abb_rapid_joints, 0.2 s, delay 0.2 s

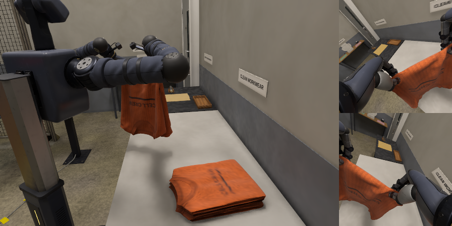R joints 126 85 -107 135 -99 66 -128, 435 -273 1274, 6 18 -98, 99 7 7, 1, tips 20 34 125, 22 51 126, 4 49 124, -12 47 120, -28 49 110. L joints 93 9 -76 117 57 -102 101, 430 -90 1275, 6 -18 -98, -100 4 -7, 1, tips 16 -41 123, 20 -57 126, 4 -56 126, -13 -50 123, -28 -50 109. Torso joints 868. Base. Camera -491 -865 1499, 81 46 -36, 47 -88 -5
T_ROB_R: MoveAbsJ [125.5,85.0,-106.8,134.6,-99.3,66.3,-127.6], vmax, fine, tool0;
T_ROB_R: g_MoveTo 1.0;
T_ROB_R: Set_thumb [19.6,34.0,125.0];
T_ROB_R: Set_index [21.9,50.5,125.7];
T_ROB_R: Set_middle [4.0,49.4,123.5];
T_ROB_R: Set_ring [-12.3,46.9,119.8];
T_ROB_R: Set_little [-27.6,49.3,109.7];
T_ROB_L: MoveAbsJ [93.1,8.6,-75.7,117.1,56.6,-102.4,101.4], vmax, fine, tool0;
T_ROB_L: g_MoveTo 0.6;
T_ROB_L: Set_thumb [16.1,-41.1,122.7];
T_ROB_L: Set_index [19.7,-57.3,125.9];
T_ROB_L: Set_middle [4.4,-56.0,126.1];
T_ROB_L: Set_ring [-12.8,-50.1,122.5];
T_ROB_L: Set_little [-27.6,-50.2,109.3];
Set_torso [867.8];
Set_base [0.0,0.0,0.0];

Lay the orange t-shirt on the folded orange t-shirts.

T_ROB_R: MoveAbsJ [125.6,85.3,-106.7,134.9,-99.2,66.5,-127.6], vmax, fine, tool0;
T_ROB_R: g_MoveTo 0.0;
T_ROB_R: Set_thumb [18.6,66.5,110.7];
T_ROB_R: Set_index [18.6,30.8,116.8];
T_ROB_R: Set_middle [4.5,44.6,121.0];
T_ROB_R: Set_ring [-11.4,46.1,120.0];
T_ROB_R: Set_little [-27.5,50.1,109.6];
T_ROB_L: MoveAbsJ [93.2,8.5,-75.6,117.3,56.7,-102.6,101.7], vmax, fine, tool0;
T_ROB_L: g_MoveTo 0.0;
T_ROB_L: Set_thumb [18.6,-66.0,110.8];
T_ROB_L: Set_index [19.6,-38.6,118.1];
T_ROB_L: Set_middle [5.0,-46.7,121.2];
T_ROB_L: Set_ring [-12.6,-48.9,122.0];
T_ROB_L: Set_little [-27.5,-50.2,109.3];
Set_base [-17.1,2.0,-14.0];
